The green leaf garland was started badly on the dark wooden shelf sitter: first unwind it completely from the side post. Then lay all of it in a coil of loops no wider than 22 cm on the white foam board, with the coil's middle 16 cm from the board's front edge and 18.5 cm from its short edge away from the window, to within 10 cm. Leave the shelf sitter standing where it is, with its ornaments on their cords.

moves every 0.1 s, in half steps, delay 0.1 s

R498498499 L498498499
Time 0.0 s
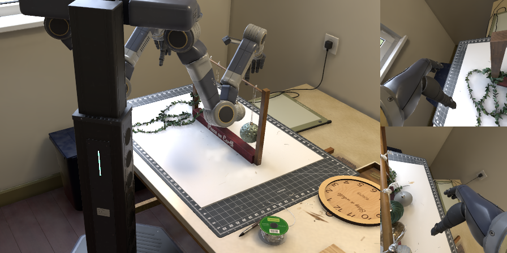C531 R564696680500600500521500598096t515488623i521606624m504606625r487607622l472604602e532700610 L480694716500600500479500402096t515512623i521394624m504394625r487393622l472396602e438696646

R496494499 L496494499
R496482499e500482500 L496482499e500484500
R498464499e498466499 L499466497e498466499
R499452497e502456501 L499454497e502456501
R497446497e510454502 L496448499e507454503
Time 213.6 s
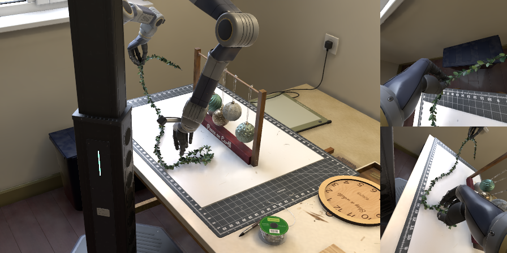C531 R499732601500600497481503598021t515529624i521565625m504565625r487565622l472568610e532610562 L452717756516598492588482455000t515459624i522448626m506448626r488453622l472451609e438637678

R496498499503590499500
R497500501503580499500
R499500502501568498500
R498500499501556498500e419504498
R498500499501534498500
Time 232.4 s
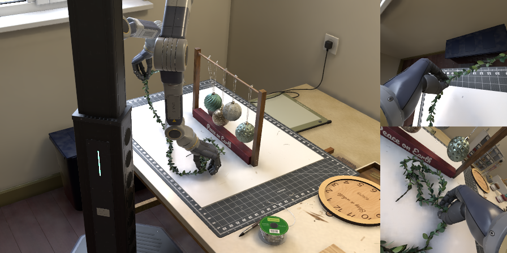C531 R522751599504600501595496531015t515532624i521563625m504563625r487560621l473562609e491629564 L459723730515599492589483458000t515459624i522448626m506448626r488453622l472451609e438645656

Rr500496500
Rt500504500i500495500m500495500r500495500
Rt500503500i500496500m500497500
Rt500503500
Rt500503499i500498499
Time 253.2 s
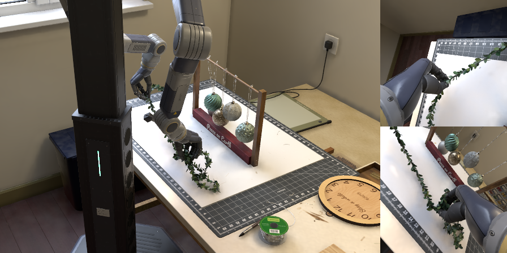C531 R503739599502600503557496582004t516538624i521556625m504557625r487553622l472554609e507617557 L462728694530595494593469480000t515459624i522448626m506448626r488453622l472451609e424653633

R500528496500450500500e570528534
R501524498498444499500
R500522496498438499500
R500518494498436499500
R500512496500432500500
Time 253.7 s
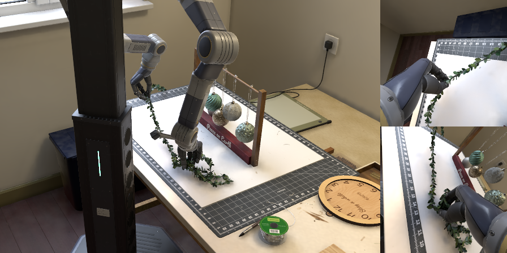C531 R503746598501600503509497600003t516539623i521556625m504557625r487552621l472554609e525623566 L462728694530595494593470480000t515459624i522448626m506448626r488453622l472451609e424652633

R500508496500428500500
R500506494498428499500e571508565
R500506494498428499500
R500506496500430500500
R500506496500432500500
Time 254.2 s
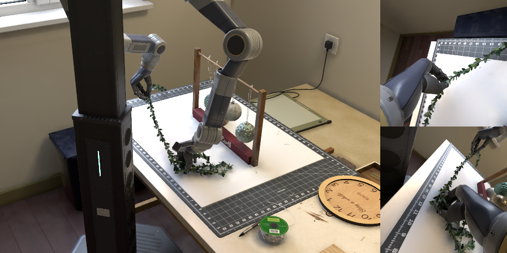C531 R504749597499600502450498587002t516539623i521557625m504555624r487553621l472554609e544626582 L462728694530595494593469480000t515459624i522448626m506448626r488453622l472451609e424652633

R500504494498434499500m500499500
R500504496498440499500
R500504496500446500500
R500504494500452500500r500499500
R501504492499462497500t500507498
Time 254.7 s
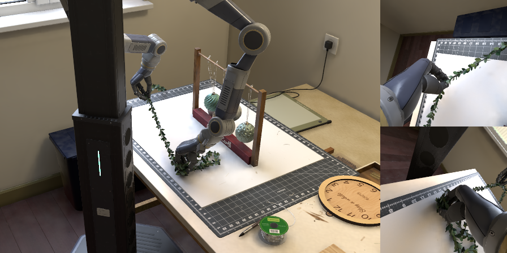C531 R504750596498600501407498537001t516541623i521558626m504554624r487553622l472554609e554628600 L462728694530595493593469480000t515459624i522448626m506448626r488453622l472451609e424652633

R500504494499472497500e508506540
R500502494l500499500
R500502494498496499500
hold
Rt499505498
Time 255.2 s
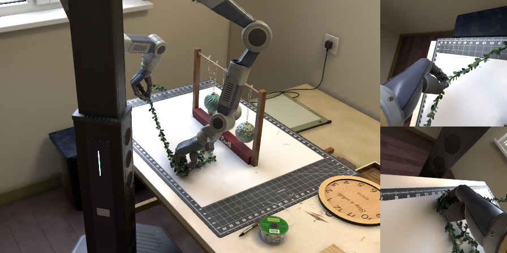C531 R504751595498600501401498516000t517542623i521560626m504554624r487552622l472554609e556629609 L463728694530595493593469480000t515459624i522448626m506448626r488453622l472451609e424652633

Rt499503499i500494498m500501500r500501500l500501500 L495496502
R499502497t498491501i500505500m500511502r500511502l497511502 L499496497
R498500499t498475502i501519500m500522502r500522501l498521502 L501498492
Rt498467502i501525500m500525501r500531500l501527500 L502498490
Rt499473501i500523499m500520500l502522498 L502498490
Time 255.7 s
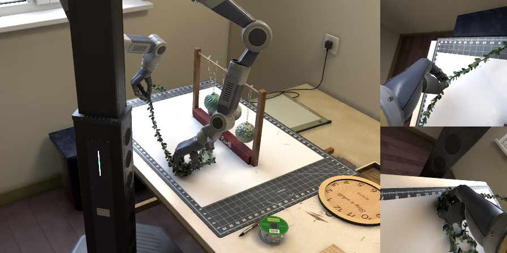C531 R504751595498600500401498516015t516535624i521565626m504564626r487562623l470564611e556629609 L463728693530595494593470480000t515459624i522448626m506448626r488453622l472451609e424653633

R500500500501504503500i500512499m500513499l501514498 L502500490
R502498501502506505500r500505499l501507499 L501500492
R503498499500508504500t500499500
R503498497500508504500i500499500l501501500
R503498497501508503500i500498500
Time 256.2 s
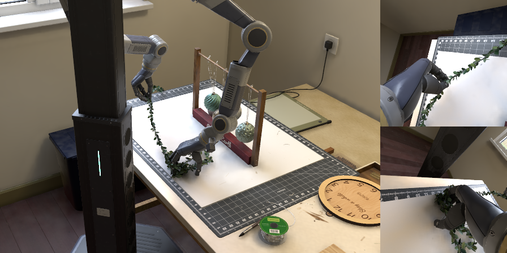C531 R505751595495600501402495520063t515508625i521587625m504586625r487586622l473587609e556630609 L464728691530595494593470480000t515459624i522448626m506448626r488453622l472451609e423653632

R503496499501510503500
R503496499502510505500
R505498498502508505500
R503496499500506504500
R503494499500504504500
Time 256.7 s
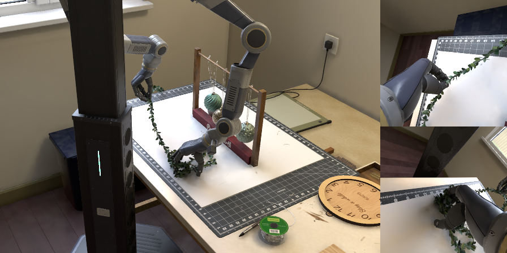C531 R506750595491600503404491528062t515508625i521585625m504586625r487586622l473588610e555630607 L464728691530595493593470480000t515459624i522448626m506448626r488453622l472451609e423653632

R503494497501504503500
R501492498503504503500
R498490499502504505500
R498484499501504503500
R498478499
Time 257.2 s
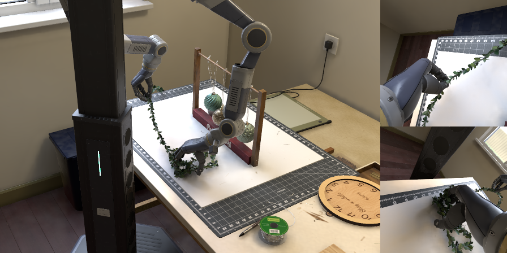C531 R506748595487599505406487532062t515508625i521585625m504586625r487586622l473588610e555629606 L464728691530595493593469480000t515459624i522448626m506448626r488453622l472451609e423653632

R496474500
R494470500
R496470500
R496476500
R496484500
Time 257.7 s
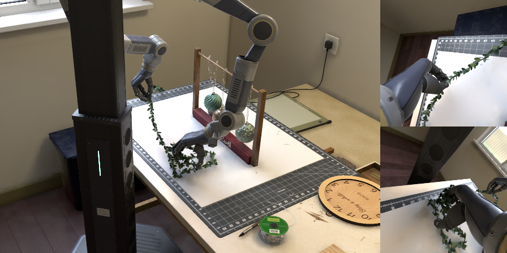C531 R506740595488599505406487532062t515508625i521585625m504586625r487586622l473588610e559623604 L464728691530595493593469480000t515459624i522448626m506448626r488453622l472451609e423653632

R496492499
hold
hold
hold
hold
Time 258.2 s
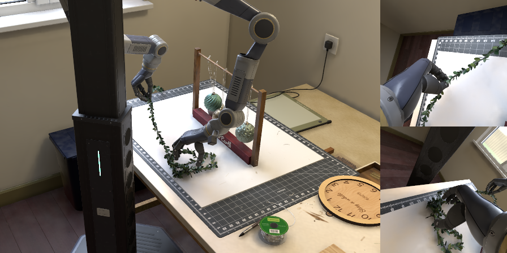C531 R505739595488599505406487532062t515508625i521585625m504586625r487586622l473588610e560621604 L464728691530595493593469480000t515459624i522448626m506448626r488453622l472451609e423653632

hold
hold
hold
hold
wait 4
R498478499500504500500e509482499
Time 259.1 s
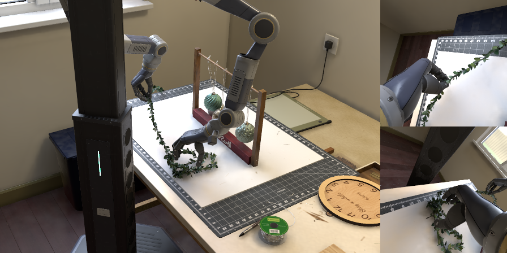C531 R505739595488599505406487532062t515508625i521585625m504586625r487586622l473588610e560621604 L464728691530595493593469480000t515459624i522448626m506448626r488453622l472451609e423653632

R498460499499510497500t500503500i500495500m500496500r500496500l500497500e516464487
R498464499499524497500t500511500i500487500m500488500r500488500l500489500
R495474502499540497500m500488500r500488500
R494478500499556497500t500510500i500488500m500488500r500488500l500491499
R491480501499568497500t500510500i500495500m500495500r500495500l500492499
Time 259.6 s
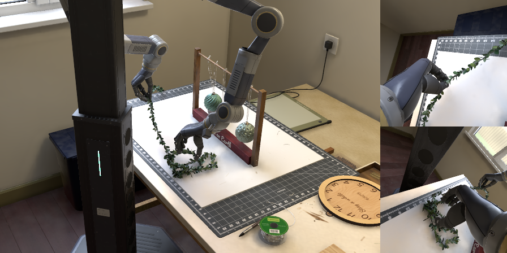C531 R505732596490599506414489549044t515516625i521575625m504576625r487576622l473578610e561614596 L464728691530595493593470480000t515459624i522448626m506448626r488453622l472451609e423653632

R490488503499582497500t500503500i500495500m500495500r500495500l500496500e438484400
R492496503497590497500t500504499m500496500r500497500l500496500
R492500503496596499500t500502499m500499500e407496408
R491500505496600499500t501507498i500497499m500499499e400500420
R491498505496598499500t500501500i500499500m500499500e395500433
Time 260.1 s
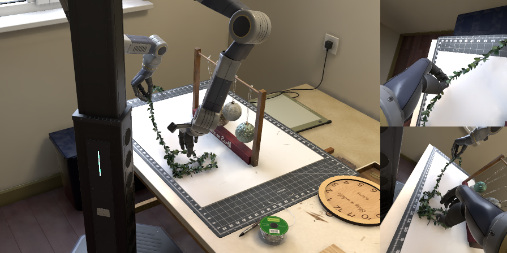C531 R504729596498600508475492597028t515524624i521568625m504568625r487569622l473571609e542610569 L464728691530595494593469480000t515459624i522448626m506448626r488453622l472451609e423653632

R491498505496594500500t500504500i500498500e391500444
R491500505497584501500t500506499i500497500m500498500e392502457
R494500504497574501500t500499500i500501500m500500501e400500469
R496498505497560501500
R497500503497544501500
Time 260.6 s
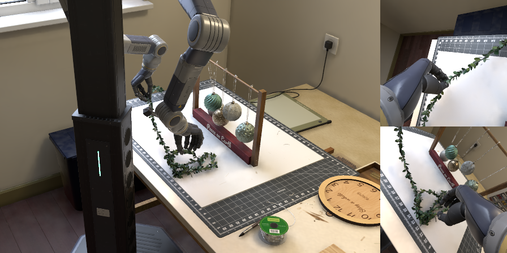C531 R502729598503600504557495582020t515531623i521565625m504567625r487568622l473570609e513610555 L463728691530595494593469480000t515459624i522448626m506448626r488453622l472451609e423653632

R497500503500524500500t500498501
Rm500500499
R500500500500500500500
hold
R496500505i500501500r500498500l500499500
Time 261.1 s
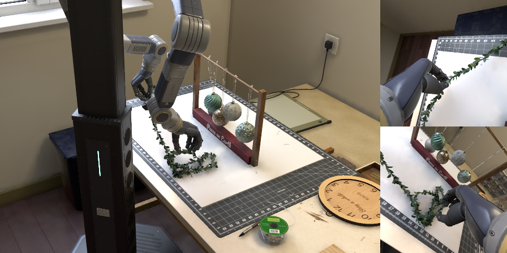C531 R502729598503600503573496568026t515526624i521567625m504567625r487568622l473570609e504610553 L464728691530595494593469480000t515459624i522448626m506448626r488453622l472451609e423653632

R486504525500496500500t500505499i500499500m500499500
R475512548500494500500t500501500e486526509
R466516564500490500500t500504499e480536513
R462518573500488500500t500499500e472540517
R462520575500490500500e469542520
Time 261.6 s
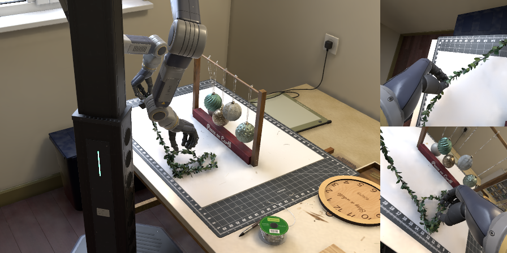C531 R498732607502600503570496571023t515529624i521566625m504567625r487567622l473569609e501615555 L464728691530595494593469480000t515459624i522448626m506448626r488453622l472451609e423653632

R462520573500490500500e468540522
R469514561500490500500e475534520
R477510542500494500500e483524517
R487506523500496500500
hold
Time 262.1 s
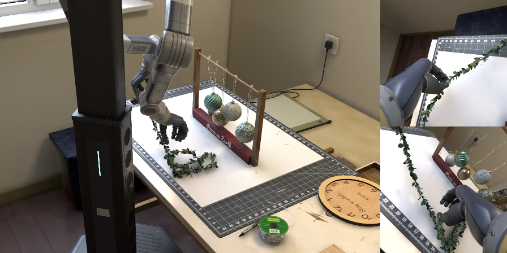C531 R489736625502600503564496577023t515528624i521566625m504567625r487567622l473569609e493624561 L463728691530595493593469480000t515459624i522448626m506448626r488453622l472451609e423652632

hold
hold
hold
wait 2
R499500497
hold
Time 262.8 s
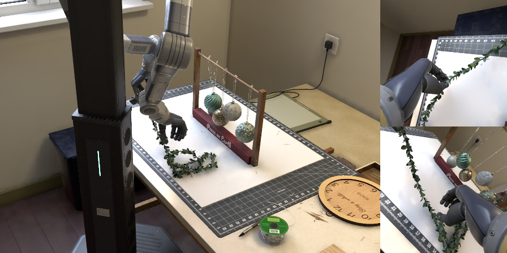C531 R489737626502600503563496578023t515528624i521566625m504567625r487567622l473569609e493625561 L464728691530595494593469480000t515459624i522448626m506448626r488453622l472451609e423652632

hold
hold
R496514500500496500500
R494528500500492500500
R494534500500490500500
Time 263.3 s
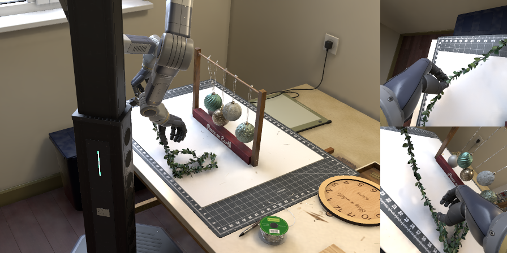C531 R488739625502600503561496579023t515528624i521566625m504567625r487567622l473569609e494626562 L463728691530595494593469480000t515459624i522448626m506448626r488453622l472451609e423652632

R493534497500488500500t500502500i500497500m500497500r500497500l500497500
R493532497500488500500i500499500m500499500
R494528498500492500500i500498500m500498500
R496516500500496500500t500502500
Rt500506499i500497500
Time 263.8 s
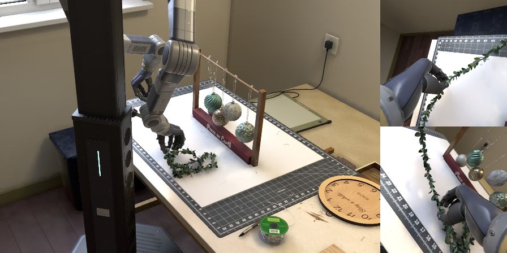C531 R487747625502600503554496584020t515530624i521564625m504565625r487564622l473566609e497632566 L464728691530595494593469480000t515459624i522448626m506448626r488453622l472451609e423652632

R498500499t500501500i500499500
Rt500504499i500498499m500499500r500495500l500495500
Rt500501501i500496500m500496500
Rr500495500
Rt500501501m500496500r500496500l500496500
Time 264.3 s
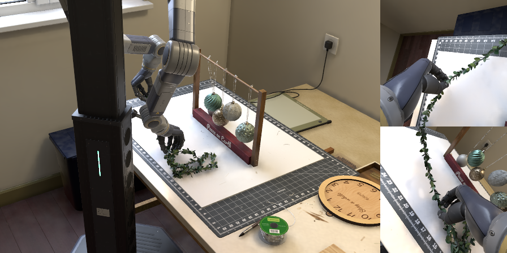C531 R487748625502600503553496584013t515534623i521562625m504563625r487560622l473563609e498633567 L464728691530595494593469480000t515459624i522448626m506448626r488453622l472451609e423652632

Rt500504500i500495500m500496500
Rt500503500i500498500m500498500l500497500
Rt500506499i500497499r500497500l500496500
Rt501510497i500494498m500498499r500496500l500496500
Rt501513496i499492498m500497499
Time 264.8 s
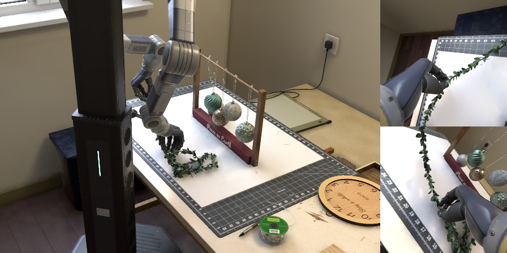C531 R487748625502600503554496584008t515535625i521559626m504558625r487556622l473558609e498633567 L464728691530595494593469480000t515459624i522448626m506448626r488453622l472451609e423652632

Rl500498500
hold
Rt502511496r500499500l500499500
Rm500498500l500499500
Rt502511497
Rt502510497
R498500499500498500500t502509497i500494498l500499500 L499500497
R500500494500488500500t502508498r500499500 L499500491
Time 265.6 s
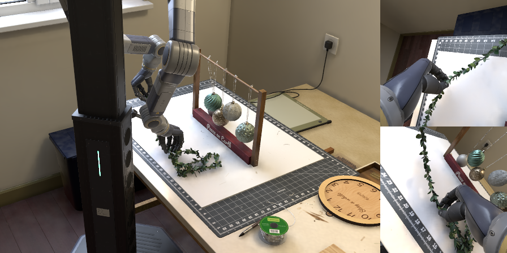C531 R487748625502600503554496584004t514537624i521557626m504556625r487552622l473554609e498633567 L464728691530595494593469480000t515459624i522448626m506448626r488453622l472451609e423652632

R501500486500476500500t501506499i500495499m500499500 L500502483
R504502478500466500500t501505499i500496499e558496501 L503504477501498503500
R506502474498460499500t501504499e569496506 L505504472
R507502471498452499500r500499500l500499500 L507504466501500503500
R508502469500446500500 L507504462500502504500e483508500
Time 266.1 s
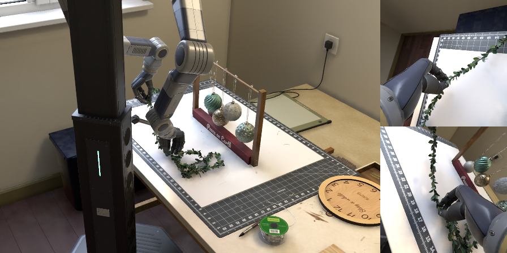C531 R488748621501600503531497595004t514537625i521558626m504555625r487551622l473553609e509632567 L464729686529596494594471481000t515459624i522448626m506448626r488453622l472451609e422653630

R509502467500440500500t501504499 L508506458e481510505
R510502465498436499500 L511506457500500504500e485506505
R512502464498432499500t501503499i500496499 L513506456500500504500e494502504
R517502464498430499500m500501500 L515508456500500504500e500500504
R518504464498428499500 L519508458500500504500e505500504
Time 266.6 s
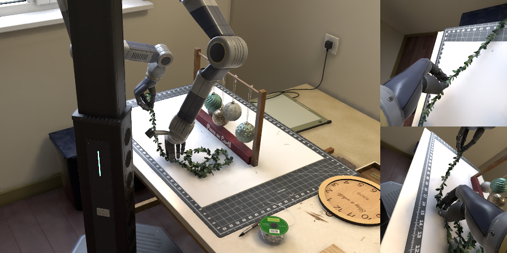C531 R491749611500600502473498596004t515537625i521558626m504555625r487550622l473552609e533630576 L467730675525597495595475480000t515459624i522448626m506448626r488453622l472451609e418654631

R520504467498430499500 L521506459500500504500e511498504
R521502469498432499500 L522506461e516496504
R523502470498434499500 L521506463499500504500e520492504
R521502474500438500500 L521506468500500504500e527490502
R520502476501442498500 L519504473
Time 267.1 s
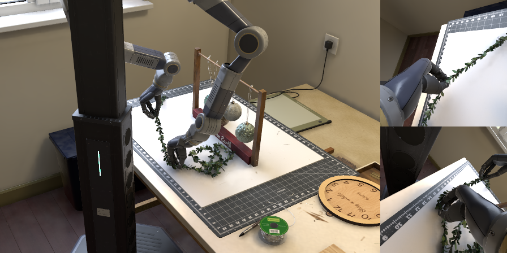C531 R497750602499600501419499558005t515536625i522557626m504556625r487550622l473552609e551629597 L473733663520598495596479480000t515459624i522448626m506448626r488453622l472451609e421653632

R520502476499448497500 L518504477501500503500
R520502478499456497500i500496499 L516504481
R516502481498464499500 L514502486501500503500
R511502483498470499500 L510500491
R507500488499482497500
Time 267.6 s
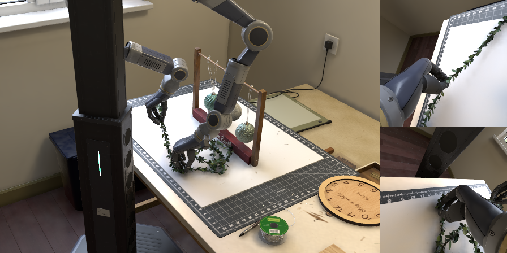C531 R502750598500600501402500520005t515537625i521559627m504556625r487550622l473552609e556630613 L478734656518598496596482480000t515459624i522448626m506448626r488453622l472451609e428650631

L499498504
hold
hold
hold
hold
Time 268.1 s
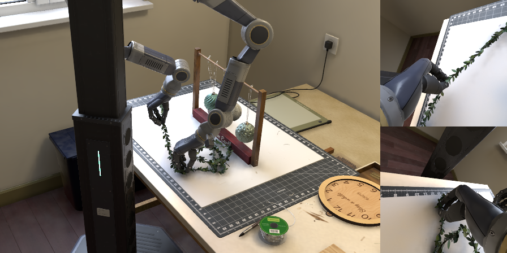C531 R503750597500600500400500510005t515537625i521559627m504555625r487550622l473552609e557630615 L480734655517598496596482479000t515459624i522448626m506448626r488453622l472451609e429649631

hold
R501502486501494498500 L496498499
R504500480501488498500 L499498491500502500500
R505500472499484497500 L500498483500504500500
R507500466499480497500 L502498479500506500500
R508502462499476497500 L501498475502506501500
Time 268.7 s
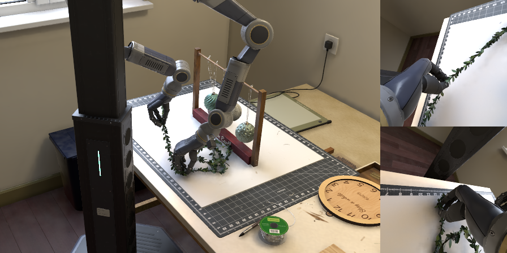C531 R503750594500600500400500503005t515537625i521559627m504555625r487550622l473552609e557630616 L480734652517598495596482478000t515459624i522448626m506448626r488453622l472451609e429649630

R509502461500474496500 L503498471502506501500
R510500459501474496500 L505500470500506500500
R510500459501474496500 L505500472501506498500
R509500461500476496500 L504498474503506499500
R508500462500478496500 L503498477502506501500
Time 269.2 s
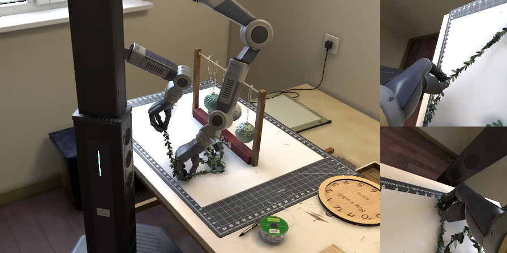C531 R505750586502600501402502482004t515537625i521559627m504553624r487550622l473552609e556631617 L482735642517598494594482472000t515459624i522448626m506449626r488453622l472451609e431648627

R508500469499480497500 L501498486500506500500
R508502475499484497500 L499498491
R505502481
L495498507
hold
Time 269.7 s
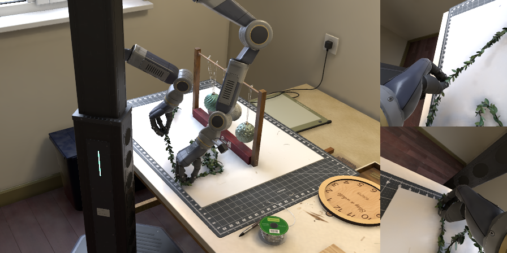C531 R507750581503600501405503470004t515537625i521559627m504552624r487550622l473552609e556631617 L484735636517598494593482468000t515459624i522448626m506449626r488453622l472451609e432647626

R502500490
L496498509i497524488
L499500504t504469485i498518492m499508496r500498500l500498500
L500502500502500501500t501488495i499506497m499501498r500494500l499494500
R501500492501496498500 L493504512502498501500t500501500i500497499m499496500r500492500l499493500
L484506530501494503500t501503500i502496499m499496500r500492500l500494500
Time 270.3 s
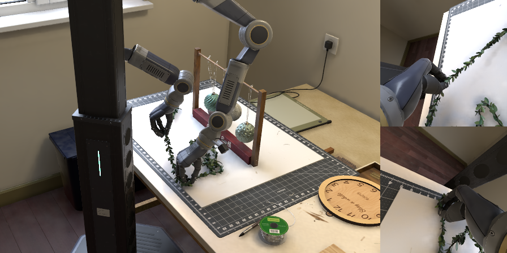C531 R507750580503600501405503469004t515537625i521559627m504553624r487550622l473552609e556631617 L484735635516598494593483468000t514459624i520447626m505448626r488451621l472449609e433646626

L475510548502490505500t502501500m499497500l500495500
L468512558502490505500i500497500l501497500
L464516565502488507500i500499500
L462518569502486507500
L460518574502484507500i500501500
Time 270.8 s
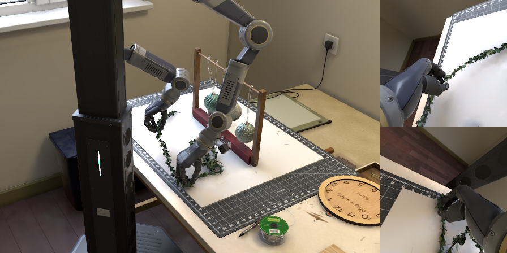C531 R507750579504600501405504468005t516537625i522558627m504556625r487550622l473552609e556631617 L477738648512599497596488476005t515463625i521443625m504444625r488443621l473442609e431648630

L459518576503484510500
L458518574503486510500
L461518573502486507500
L464516565502486507500
L469512557502488507500
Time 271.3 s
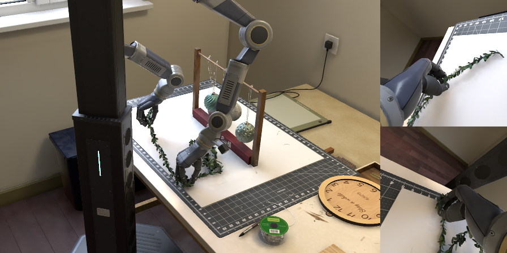C531 R507750579504600502405504468005t516537625i522558626m504556625r487550622l473552609e556631616 L465744671504600499600496492005t515463625i521444625m503443625r488443621l473441609e433649641

L476510544500492504500
L480508533501494503500
R498500499 L488504519
hold
hold
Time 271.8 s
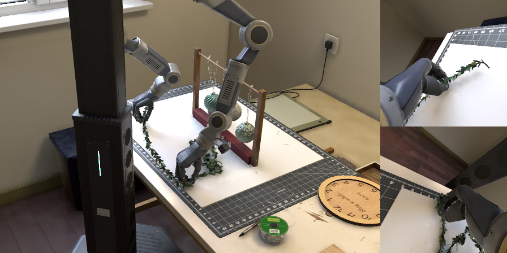C531 R507750579504600501405504468005t516537625i522558626m504556625r487550622l473552609e556631616 L460747680500600500600500498005t515463625i521444625m503443625r488443621l473441609e436647650

hold
hold
hold
hold
hold
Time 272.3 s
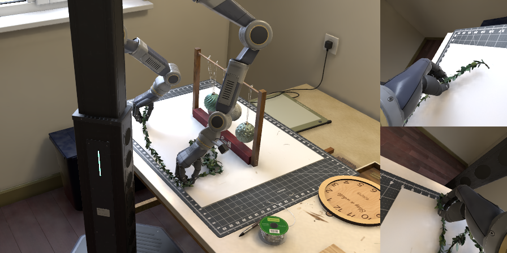C531 R507750579504600501405504468005t516537625i522558626m504556625r487550622l473552609e556631617 L460747680500600500600500498005t515463625i521444625m503443625r488443621l473441609e436647650

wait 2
Lt500497500i500502500m501503500r500502500l500502500
Lt500494500i500504500m501505500r500505500l500504500
Li500505500m500505500
Lt500492499i500506499m500506499r500505500l500504500
Lt500496499i500508499m500507499r500505500l500504500
Lt500493498i499505499m500502499r500505500l500506500
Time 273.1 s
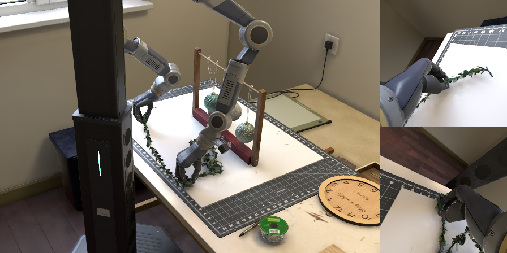C531 R507750579504600501405504468005t516537625i522558626m504556625r487550622l473552609e556631617 L460747680500600500600500498002t515462626i522444626m504447626r488448622l473445609e435647650

Lt501484495i499509497m500504498
Lt502475491i498512495m501506496
Lt502472489i498514494m501507496
L498498499500516500500
L498498499500538500500
